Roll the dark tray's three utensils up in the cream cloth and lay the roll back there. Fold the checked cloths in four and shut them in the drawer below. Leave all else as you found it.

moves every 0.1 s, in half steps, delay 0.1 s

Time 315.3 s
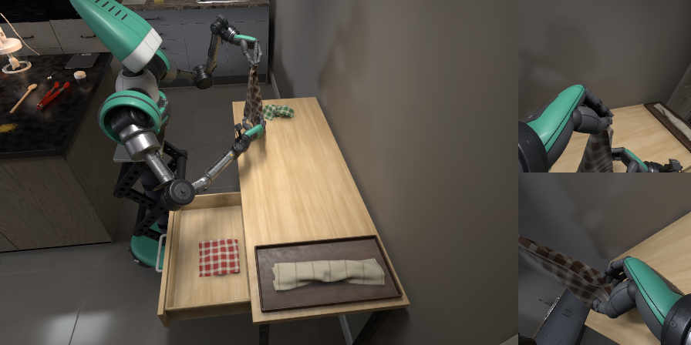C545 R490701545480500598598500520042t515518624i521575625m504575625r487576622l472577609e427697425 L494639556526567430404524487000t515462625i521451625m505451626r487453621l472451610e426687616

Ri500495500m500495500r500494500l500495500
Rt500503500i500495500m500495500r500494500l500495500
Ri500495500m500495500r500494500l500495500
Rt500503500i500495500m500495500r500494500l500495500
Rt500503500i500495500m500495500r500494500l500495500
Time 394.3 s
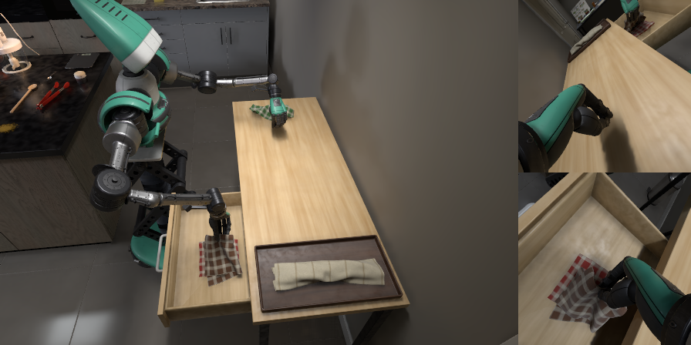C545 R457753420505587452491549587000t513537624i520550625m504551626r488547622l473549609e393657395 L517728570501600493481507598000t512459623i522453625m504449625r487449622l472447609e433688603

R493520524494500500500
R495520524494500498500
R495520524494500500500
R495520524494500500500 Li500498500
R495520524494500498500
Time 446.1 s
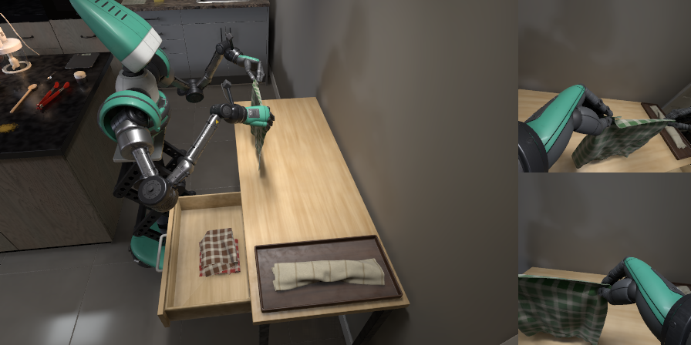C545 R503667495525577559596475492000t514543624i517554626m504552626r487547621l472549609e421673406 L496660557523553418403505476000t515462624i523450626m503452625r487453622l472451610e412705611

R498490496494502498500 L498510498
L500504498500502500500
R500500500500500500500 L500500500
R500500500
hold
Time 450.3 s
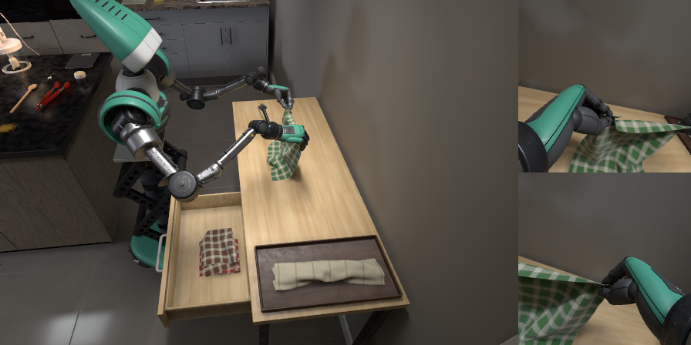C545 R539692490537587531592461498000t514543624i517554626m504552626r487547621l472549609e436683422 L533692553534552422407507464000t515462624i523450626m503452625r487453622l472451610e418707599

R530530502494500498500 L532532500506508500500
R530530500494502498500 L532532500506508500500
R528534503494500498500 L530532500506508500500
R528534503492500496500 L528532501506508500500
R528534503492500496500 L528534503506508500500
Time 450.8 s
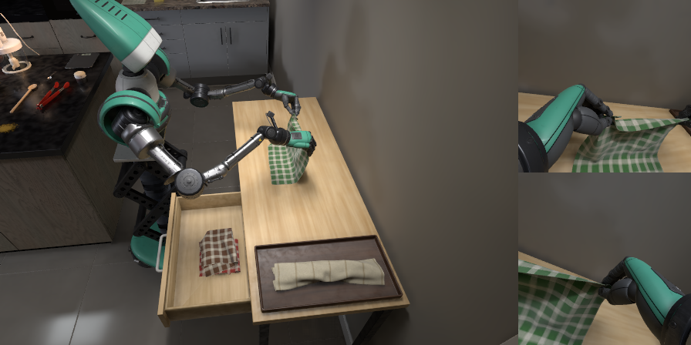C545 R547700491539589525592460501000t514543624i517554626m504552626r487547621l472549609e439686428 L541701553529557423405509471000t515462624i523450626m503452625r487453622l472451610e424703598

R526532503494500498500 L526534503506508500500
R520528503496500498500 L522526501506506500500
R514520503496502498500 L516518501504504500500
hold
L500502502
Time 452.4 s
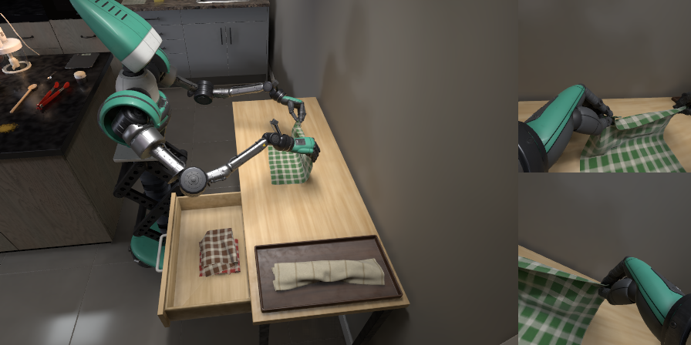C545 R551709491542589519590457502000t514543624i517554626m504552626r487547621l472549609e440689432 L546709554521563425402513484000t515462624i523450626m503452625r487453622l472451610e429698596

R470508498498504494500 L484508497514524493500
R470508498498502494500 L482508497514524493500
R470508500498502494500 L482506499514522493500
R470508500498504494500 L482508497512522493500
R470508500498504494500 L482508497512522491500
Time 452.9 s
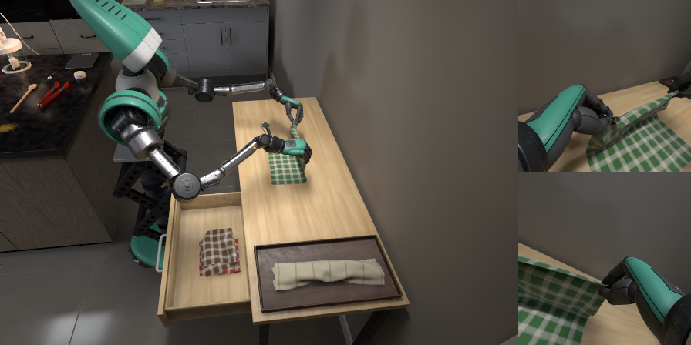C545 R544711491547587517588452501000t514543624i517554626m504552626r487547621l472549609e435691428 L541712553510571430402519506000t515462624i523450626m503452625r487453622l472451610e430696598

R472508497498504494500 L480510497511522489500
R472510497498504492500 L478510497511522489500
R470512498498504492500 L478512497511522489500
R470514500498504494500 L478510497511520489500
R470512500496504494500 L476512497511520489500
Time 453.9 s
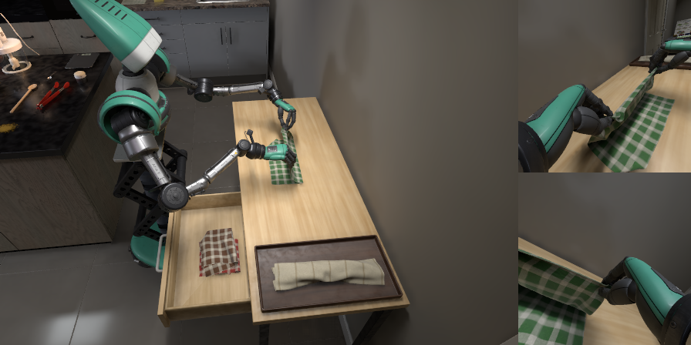C545 R530717489558581509581442497000t514543624i517554626m504552626r487547621l472549609e423698423 L530718552501584445417531546000t515462624i523450626m503452625r487453622l472451610e429697599

R476518497496504494500 L478514497507520484500
R476518499496504494500 L480514497507520484500
R476518499498504494500 L482514497507522486500
R476518499498502494500 L480516497507522486500
R478520499496502494500 L480516497507520486500
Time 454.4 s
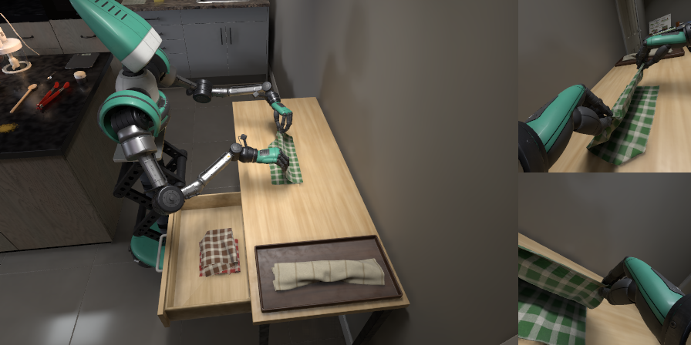C545 R524721489563578504578437496000t514543624i517554626m504552626r487547621l472549609e418701422 L525722551503587452432537563000t515462624i523450626m503452625r487453622l472451610e427698600

R480520499496504494500 L480516497507520484500
R480520499498504494500 L480518497505520484500
R480522499498504496500 L482520497503520484500
R482522499496504496500 L482520497501520482500
R484524499496504494500 L482522497501520482500
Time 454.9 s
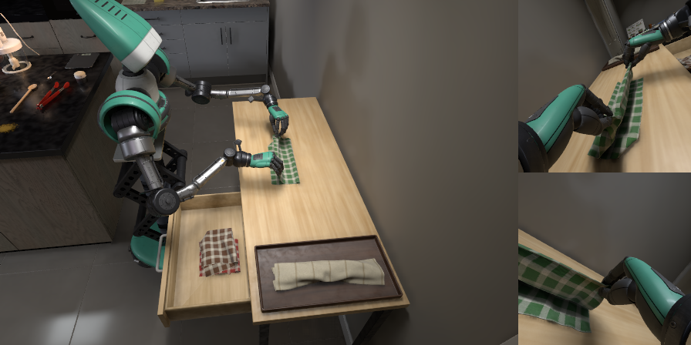C545 R518726488566575500575434495000t514543624i517554626m504552626r487547621l472549609e413704422 L520727550507589456450541576000t515462624i523450626m503452625r487453622l472451610e425700600

R484526499498502494500 L482522497501520482500
R484524499498502494500 L484522497501520482500
R486518499498502496500 L486520499501516486500
R490514501498502496500 L490514499501510490500
R496508500 L494506500500506494500
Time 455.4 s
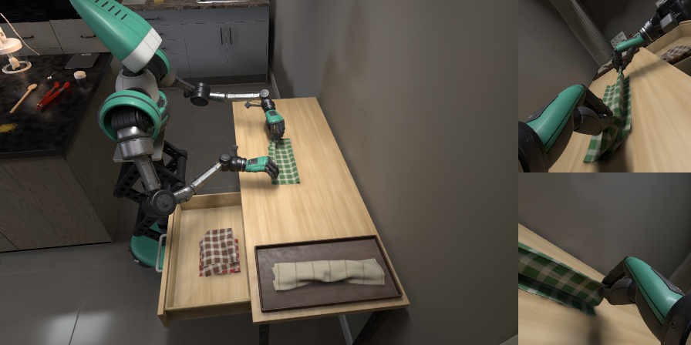C545 R515732487570572497571430496000t514543624i517554626m504552626r487547621l472549609e410706423 L516733549513589456471546584000t515462624i523450626m503452625r487453622l472451610e423702599

L498502500
hold
hold
hold
R504492500500500502500 L502492500500494506500
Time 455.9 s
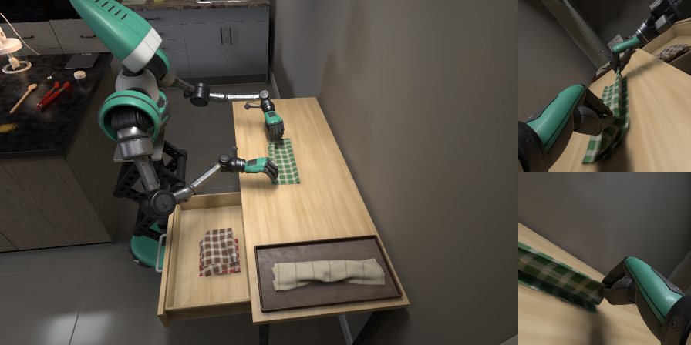C545 R514733487571571496571429496000t514543624i517554626m504552626r487547621l472549609e409707424 L515734549514588455474547584000t515462624i523450626m503452625r487453622l472451610e423703599

R510484501502498504500 L506484502499488510500
R516476501502496504500e518486493 L512478503499484514500
R520470501504496506500 L516474503497480518500
R524468501504496506500 L520472503497476520500
R526470503504496506500 L520472503497476522500
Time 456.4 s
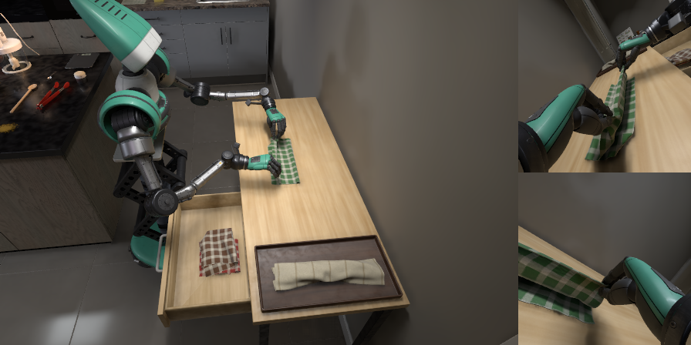C545 R518728488568574499573432496000t514543624i517554626m504552626r487547621l472549609e412705423 L518729549510589455458545579000t515462624i523450626m503452625r487453622l472451610e424702600

R526470501504496506500 L522474503497476520500e510486509
R528470501504496506500 L522474503495476520500e510486507
R528472501504496508500 L524476505493476518500
R530472502504496508500 L524474505491476516500
R532470502502494508500 L526474505491474516500
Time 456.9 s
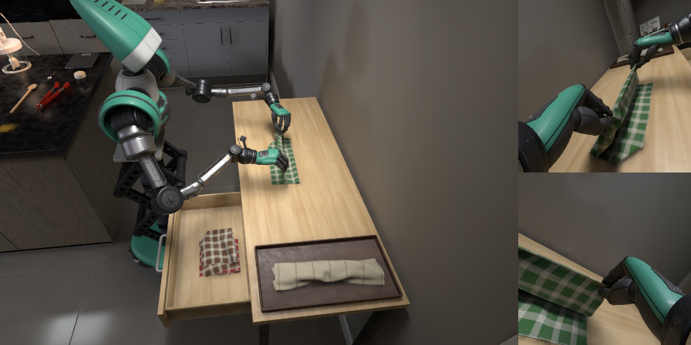C545 R525721489563577504578437496000t514543624i517554626m504552626r487547621l472549609e418702423 L524723550504588452435539565000t515462624i523450626m503452625r487453622l472451610e426699601

R534470502502494508500 L528474505491474514500
R534472500505494510500 L530476504491474514500
R534476500505494510500 L532478504491474514500
R536478500504494508500 L532480504489474515500
R536482502504494508500 L532486504489474515500
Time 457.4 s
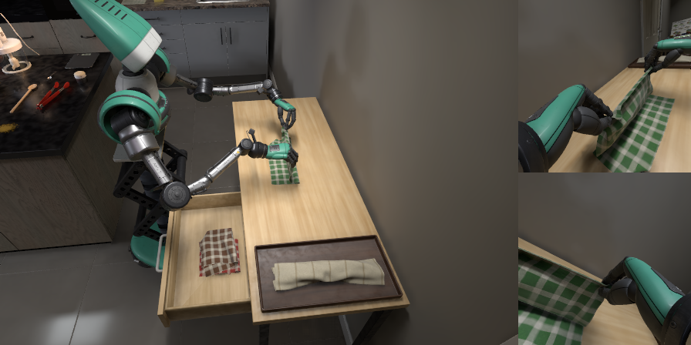C545 R533715489556582510583444498000t514543624i517554626m504552626r487547621l472549609e425697424 L531716551504583445417534545000t515462624i523450626m503452625r487453622l472451610e428697600

R538486502504496508500 L532492504489474515500
R538490502502496508500 L532492504487474511500
R538492502502496506500 L532496504487474511500
R538494502504496506500e529482513 L532498504487474511500
R540496500504496508500 L532498504486474509500
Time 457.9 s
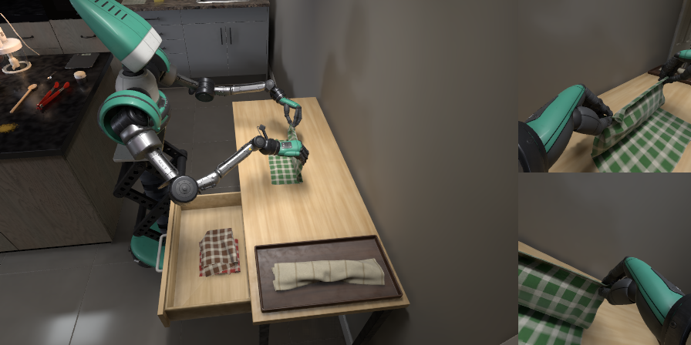C545 R542712490551585514586449500000t514543624i517554626m504552626r487547621l472549609e432694427 L539714552508577437407529523000t515462624i523450626m503452625r487453622l472451610e430695598

R540494500504496508500 L532498502486474509500
R542498502504496506500 L534500502486474509500
R544502502502498504500 L536504502486474507500
R544510502502498504500 L536512502486474507500
R544514502502498502500 L536516502488474507500
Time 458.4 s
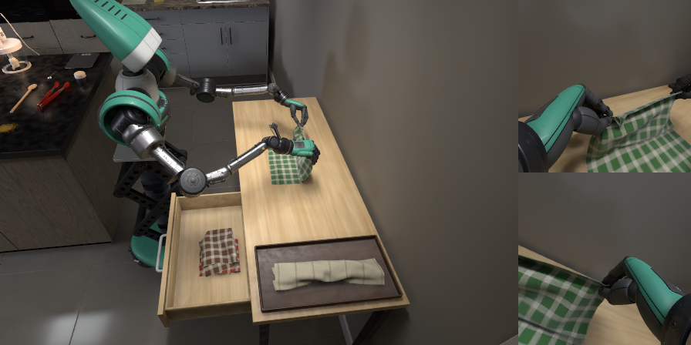C545 R554712491545588518589454501000t514543624i517554626m504552626r487547621l472549609e440690433 L549714553519569430403522495000t515462624i523450626m503452625r487453622l472451610e433693594

R536516502502498502500 L530514500490480505500
R526512501 L520512501492486502500
R512506499 L510506499496492500500
L502502500
hold
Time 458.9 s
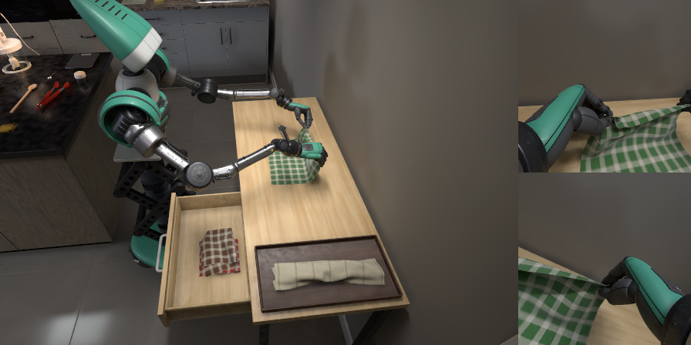C545 R561716492543588520590456502000t514543624i517554626m504552626r487547621l472549609e444688439 L555717554526564428404518481000t515462624i523450626m503452625r487453622l472451610e435692590

hold
hold
hold
R492500498500500498500 L492500500504506500500
R480500499500502496500 L484498501506512498500
R468498498498502494500 L474498501510518495500
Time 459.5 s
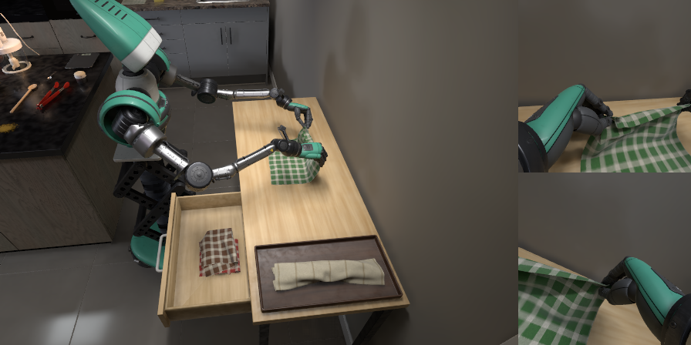C545 R560716492544588520589455502000t514543624i517554626m504552626r487547621l472549609e444689438 L555717553526565429403519482000t515462624i523450626m503452625r487453622l472451610e435692590

R460498500498504494500 L468498500512524493500
R458500500498504494500 L466498498514528493500
R460502500498504494500e473514477 L468498500514528493500
R464504498496504494500e475512479 L470502498514526493500
R464504498496504492500e475514481 L470502498514526491500
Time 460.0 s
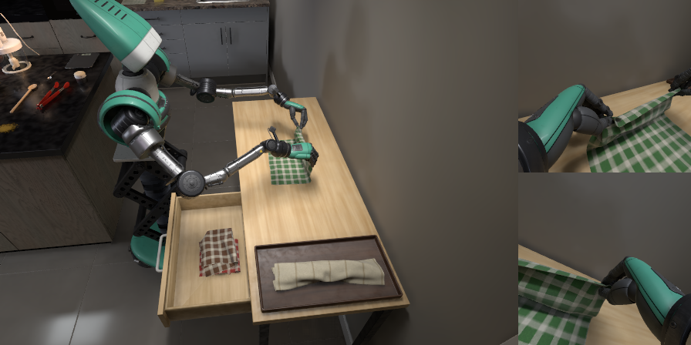C545 R551716491549586517587450500000t514543624i517554626m504552626r487547621l472549609e437693433 L547718553515572432403524504000t515462624i523450626m503452625r487453622l472451610e433693593

R464508498498504494500 L470504498511526489500
R466508500498504494500 L472506497511526489500
R466512500496504494500 L474508495511526489500
R468514500496504492500 L474510497513526487500
R468516498496504494500 L474512497513524487500
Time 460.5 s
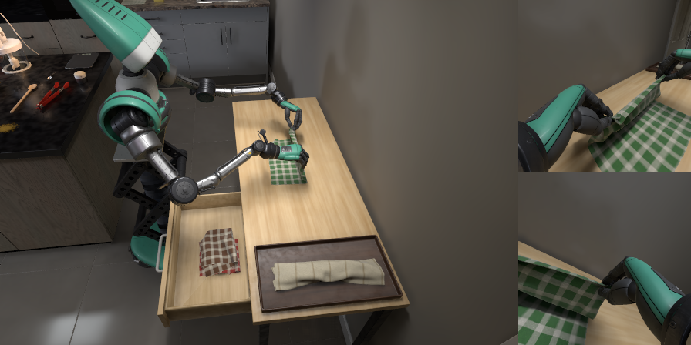C545 R542718490555583512584445498000t514543624i517554626m504552626r487547621l472549609e430697429 L539719552506579439409530529000t515462624i523450626m503452625r487453622l472451610e432694595

R470516498496506494500 L476514495513524489500
R470516500496506494500 L476514495511526487500
R472516499498504492500 L476512497509526486500
R472516499496504492500 L476514497509524484500
R474518499496504494500 L478514497509524484500
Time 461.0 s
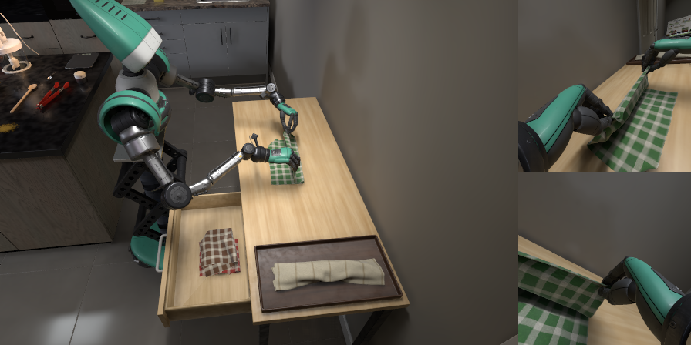C545 R535722489560580507580440497000t514543624i517554626m504552626r487547621l472549609e424702428 L533723552503585447422535552000t515462624i523450626m503452625r487453622l472451610e431695596

R474520499496504494500 L478516497509524484500
R474520497496504494500 L478516497507524484500
R474520499496504494500 L478518497507524484500
R476520499496504494500e482510501 L478518497507522482500
R476524499496504492500e482510501 L478518495505522480500
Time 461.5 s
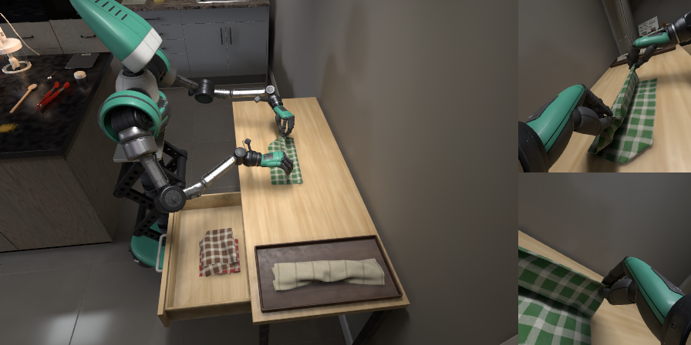C545 R528726489565576502576435496000t514543624i517554626m504552626r487547621l472549609e418706428 L527728551505588453441541570000t515462624i523450626m503452625r487453622l472451610e430696596

R476524499496504492500e480510501 L480520497505522480500
R476526499498504494500e480512505 L480522497505522480500
R480524499498504494500e482512505 L482522497503520480500
R484522499498504494500e486510505 L486520499501516484500
R488516499498502496500 L490514499501512488500
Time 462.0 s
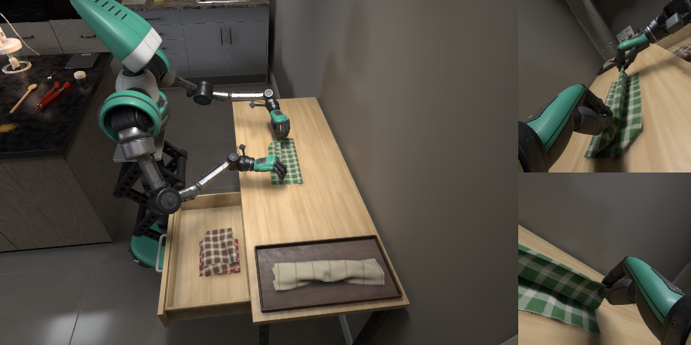C545 R522733488569572497572431495000t514543624i517554626m504552626r487547621l472549609e413708428 L522733550513589456464546581000t515462624i523450626m503452625r487453622l472451610e428699596

R494506500498502498500 L494506500
R498502500
hold
L500498500
hold
R502496500 L502496500500498502500
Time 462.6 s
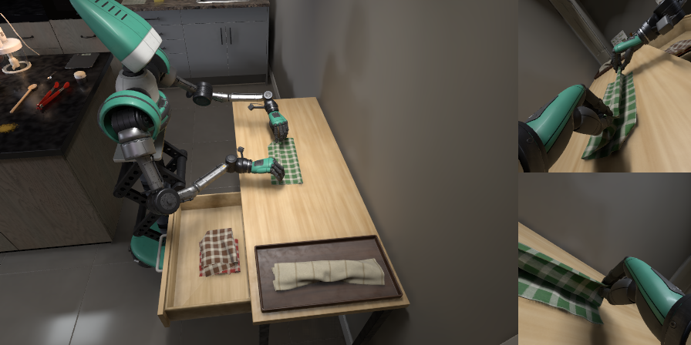C545 R521735488570571495571429495000t514543624i517554626m504552626r487547621l472549609e412709429 L521735550515588456470547583000t515462624i523450626m503452625r487453622l472451610e427700596

R508488500502498502500 L508488502498494504500
R516478501 L514478501499488510500
R522468501502496504500 L520472501497484514500
R526464501502496506500 L522470501495480516500
R528464501504496506500 L524468503495478516500
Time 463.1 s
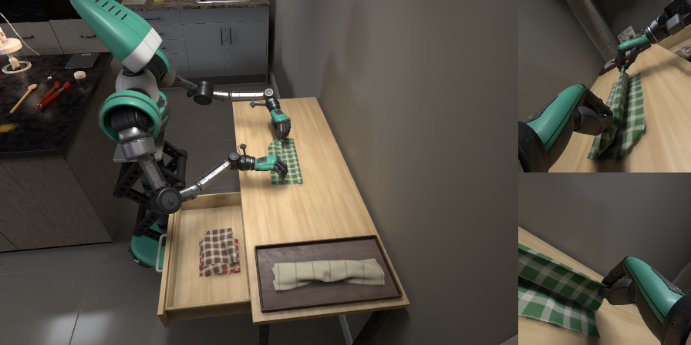C545 R524730488569573498572431496000t514543624i517554626m504552626r487547621l472549609e414708428 L524731550512588455459546579000t515462624i523450626m503452625r487453622l472451610e428698596

R528466503504498506500 L524468503495478518500
R528468501504498506500 L526472503495480518500
R528470501504496506500 L526474503493478518500
R530470500504494506500 L526472503493478516500
R530468502504494506500 L524472503491478516500
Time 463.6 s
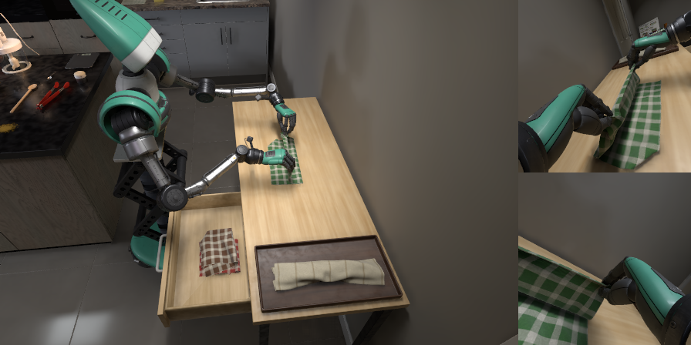C545 R532722489565576502576435496000t514543624i517554626m504552626r487547621l472549609e420705428 L530723551507587452438542566000t515462624i523450626m503452625r487453622l472451610e431695596

R530470502504496506500 L524474503491478516500
R530476500504496506500 L526480505491476518500
R532484500504496506500 L530486504491476516500
R538492502504496506500e528482507 L534494502491478514500
R544498504504496504500 L538500502491478512500
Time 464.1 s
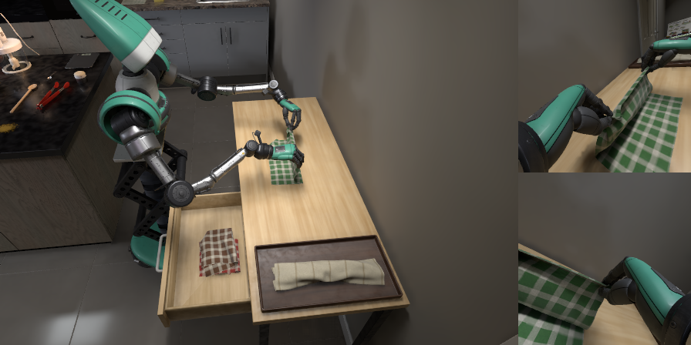C545 R540716490560579508580440497000t514543624i517554626m504552626r487547621l472549609e427701429 L537718552505583445420536548000t515462624i523450626m503452625r487453622l472451610e434692595

R546502502502496504500 L542504504493478510500
R540506502502496504500 L538508504493478510500
R532512500 L528514503492482506500
R520526501 L520526501494486504500
R510538499500502498500 L510536501498494500500
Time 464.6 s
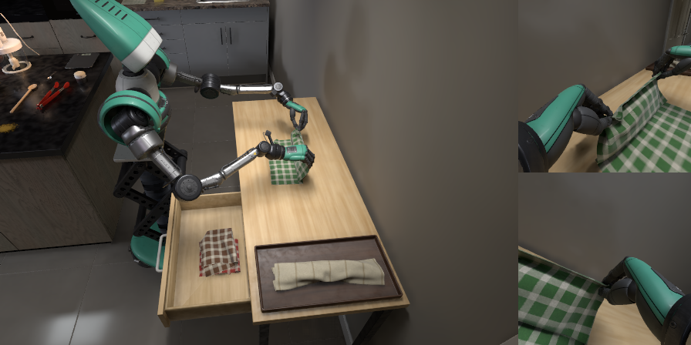C545 R550719490557581511582442498000t514543624i517554626m504552626r487547621l472549609e434698434 L547720552508579440410532531000t515462624i523450626m503452625r487453622l472451610e439686590

R502540500500502496500 L502536500502502496500
R490536499498502494500 L492532498508510492500
R474528499496504492500 L480526495511516487500
R460522498495506490500 L468520496513520485500
R456520498497506490500 L462518496515522485500
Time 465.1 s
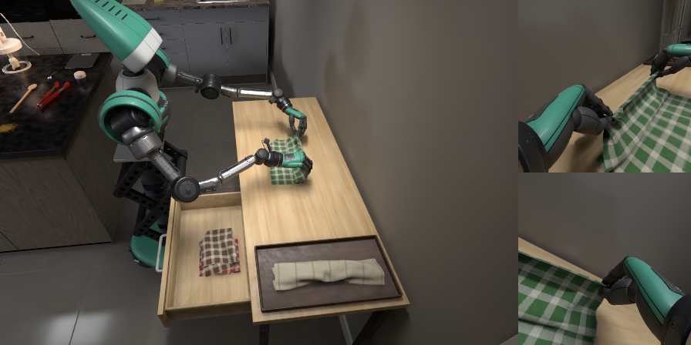C545 R548728490561579508579439497000t514543624i517554626m504552626r487547621l472549609e430703437 L545729552509582443415536538000t515462624i523450626m503452625r487453622l472451610e440684587

R458518498498504492500e465516488 L462514496513524485500
R460518498496504494500 L466514496511524485500
R462516496496504496500 L468514496509524484500e485518517
R464514498496504496500 L466512498509524484500
R464512498496502496500 L464512500509524484500
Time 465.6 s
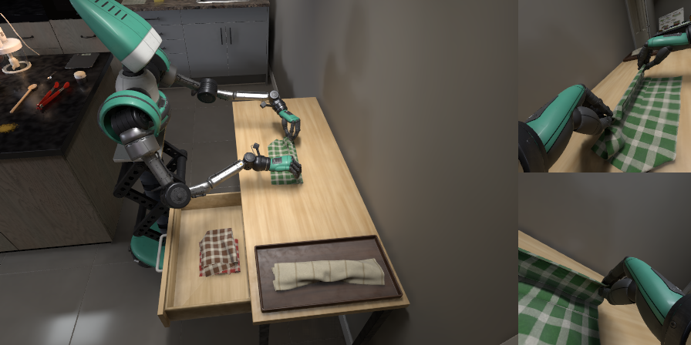C545 R538732489566575503575434496000t514543624i517554626m504552626r487547621l472549609e421708435 L536733551510587451430541559000t515462624i523450626m503452625r487453622l472451610e434692591

R462512500498502494500 L466510498509524484500
R462512498498504494500 L466510496507524484500
R464512498496504496500 L466508496505524484500
R464510498496504496500 L466510498505524482500
R462510500496504496500 L466510498505524482500
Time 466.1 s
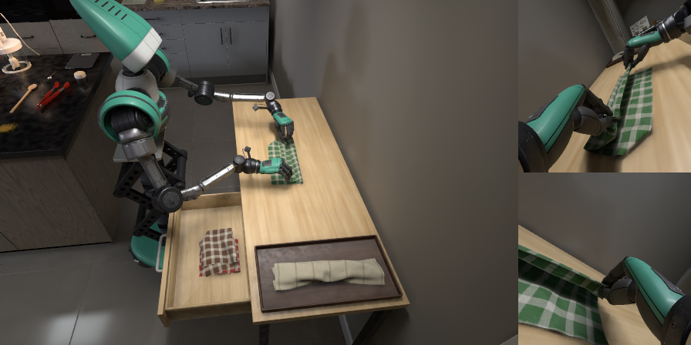C545 R528735488569572499572431496000t514543624i517554626m504552626r487547621l472549609e414711433 L527736550513589455451545575000t515462624i523450626m503452625r487453622l472451610e430697594

R466510500496504496500 L468508498505520484500
R474508499 L476504499503516488500
R484506499498502500500 L484502499502510492500
hold
R498500500 L498502500500502500500
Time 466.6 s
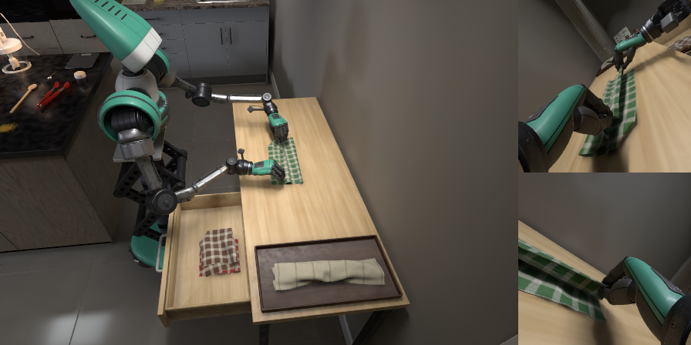C545 R521737488571571496571429496000t514543624i517554626m504552626r487547621l472549609e408713432 L521737549517588457468547582000t515462624i523450626m503452625r487453622l472451610e426701596

hold
hold
R504488500e510494493 L504490500498496504500
R510478501502498502500 L508480502496490508500
R518466501502498504500 L514470503497484514500
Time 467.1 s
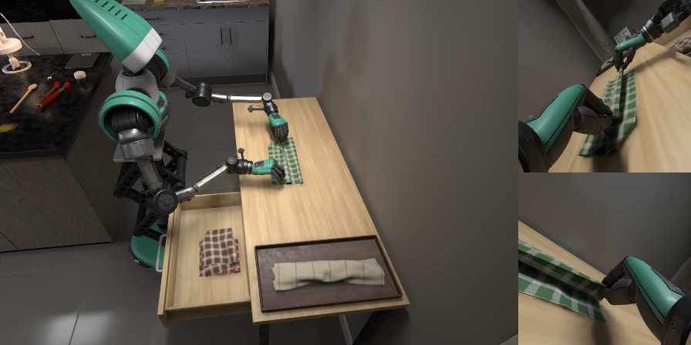C545 R522736488571571496571429496000t514543624i517554626m504552626r487547621l472549609e409712432 L522736549516588456466547581000t515462624i523450626m503452625r487453622l472451610e426701596

R520460501502498506500 L516464503495480518500
R522456501502498506500 L520460503495478518500
R522458501504498506500 L520462503495478518500
R524460501504496504500 L520464503495478518500
R524464503504496506500 L520468503493478518500
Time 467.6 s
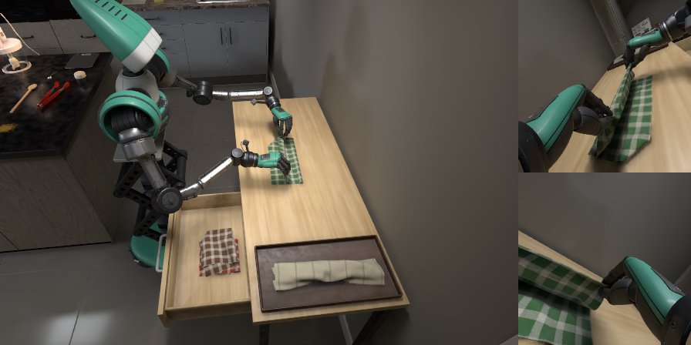C545 R527727489567574499574433495000t514543624i517554626m504552626r487547621l472549609e414709430 L526728550511588454447544572000t515462624i523450626m503452625r487453622l472451610e427699597

R526464501504496506500 L520468505491478518500
R526464501504496506500 L522468505489478517500
R526464501504496508500 L522470505489476517500
R526466501504496508500 L522472503489476517500
R526468501504494508500 L522472505487476517500
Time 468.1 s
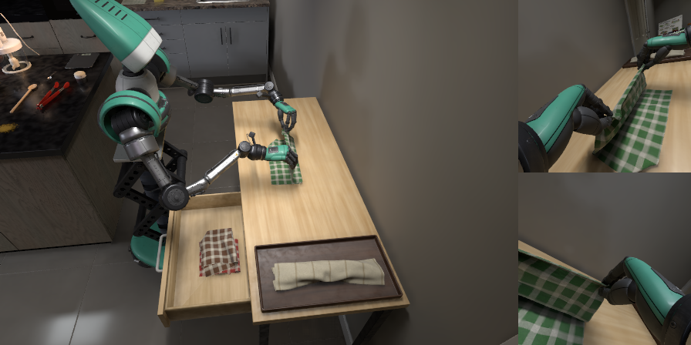C545 R534717489562578504578438496000t514543624i517554626m504552626r487547621l472549609e421705430 L532719551507585448425539554000t515462624i523450626m503452625r487453622l472451610e429697597

R526472501504494508500e530476496 L522474505487476517500
R528474501504496508500e530476498 L524478505487476517500
R528480501504496506500 L526482503489476517500
R530484502504494506500 L526488503489474515500
R532490502504494508500 L526490503487474513500
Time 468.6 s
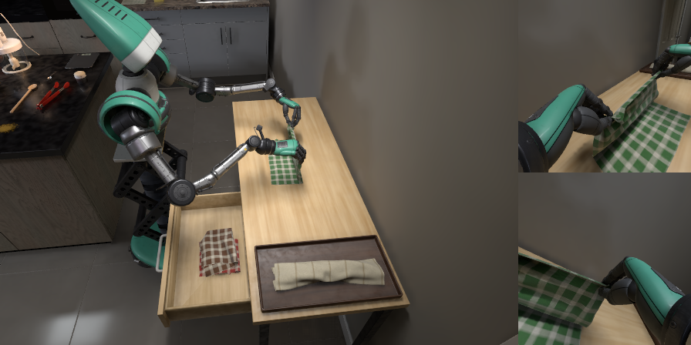C545 R541711490557582510582443497000t514543624i517554626m504552626r487547621l472549609e429700430 L538714552507579439411532532000t515462624i523450626m503452625r487453622l472451610e431695597

R536490500504496508500 L530492504487474511500
R538492502504494508500 L532492504486474509500
R538494502504494508500 L532494504486472509500
R538496500504494508500 L532498502486472509500
R538498500502496506500 L532500502486474509500
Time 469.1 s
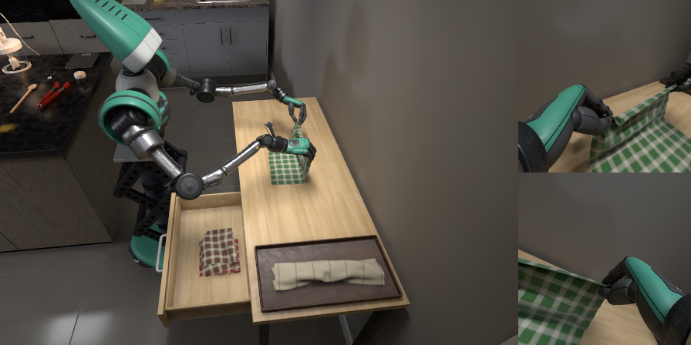C545 R549709491551585515586449499000t514543624i517554626m504552626r487547621l472549609e436696433 L545712553514573433404527508000t515462624i523450626m503452625r487453622l472451610e432694594

R538502502502496506500 L530504502486474507500
R538514502502496504500 L528514501488474505500
R536526500502496502500 L526528501490476503500
R528536501502498500500 L518536499492478498500
R516538501502500498500 L510540499496480498500
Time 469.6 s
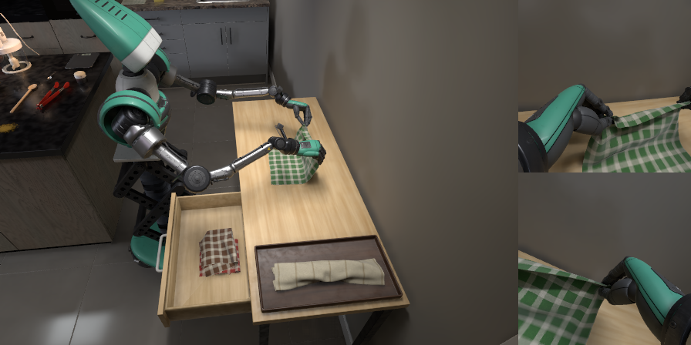C545 R560713491546587519588453502000t514543624i517554626m504552626r487547621l472549609e442692439 L554715554528565429404521482000t515462624i523450626m503452625r487453622l472451610e434694590

R502542500500504492500 L498542500498484496500
R490542501495506488500 L490540499502488494500
R486536501495506490500 L486534497502492494500
R488522499498506492500e482520503 L486522497502496496500
R492512498 L492512498500498498500
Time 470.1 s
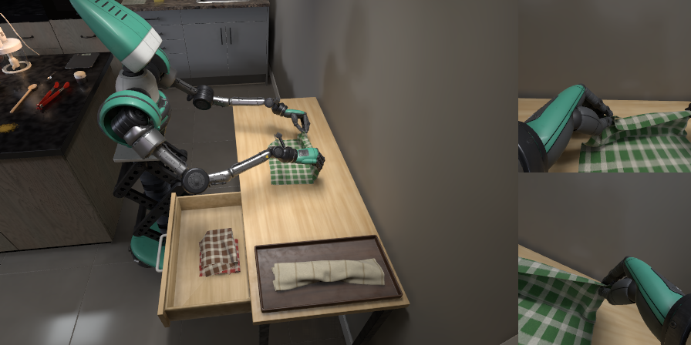C545 R560723491552584516585447499000t514543624i517554626m504552626r487547621l472549609e439698443 L553725553538563433408525471000t515462624i523450626m503452625r487453622l472451610e429700588

hold
hold
hold
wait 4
R498500500 L498500500
R494504500498500498500 L496504500504506498500
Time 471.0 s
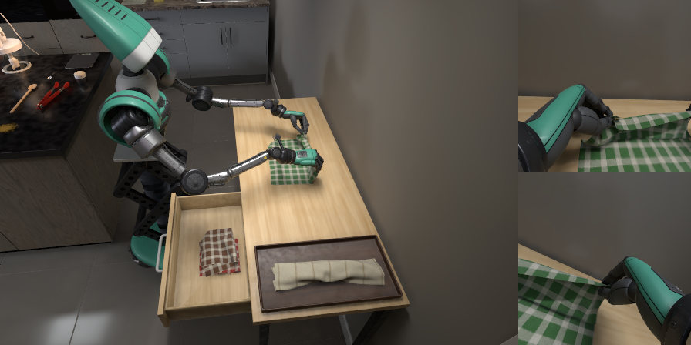C545 R559724491553583516584446498000t514543624i517554626m504552626r487547621l472549609e438699443 L553726553539563433408525470000t515462624i523450626m503452625r487453622l472451610e428701588

R488510501498502496500 L492508500508512498500
R482514499498502492500 L488510499512516497500e503492520
R478516499498502492500 L484512499514520495500
R474518499496504492500 L482512499516522495500
R474518499495504490500 L482510499516524495500
